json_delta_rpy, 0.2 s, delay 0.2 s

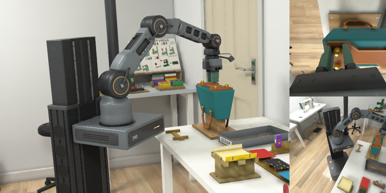R 290 494 240, 1 0 -100, 83 -56 1, 25. Base. Camera 1114 -1376 543, -54 82 -18, 84 54 -6

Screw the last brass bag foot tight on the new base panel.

{"arm": {"position": {"x": 0.2, "y": 0.1, "z": -0.4}, "rotation": {"roll": 0.0, "pitch": 0.0, "yaw": -2.6}, "grip": 0.00}}
